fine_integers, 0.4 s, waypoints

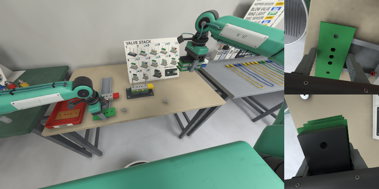R 562 -371 206, -1 0 -100, 100 0 -1, 56. L 467 145 21, 1 -11 -99, 100 10 -1, 60. Base. Camera 134 -16 498, 67 -13 -73, -19 -98 0
56154,-37143,20589,-22184,-22155,33,5579,46702,14464,2148,20553,22714,-1171,5975,0,0,0

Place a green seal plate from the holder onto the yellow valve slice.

56147,-37125,20815,-22202,-22176,68,4582,46679,14491,2886,20542,22672,-1087,4565,-3,1,3
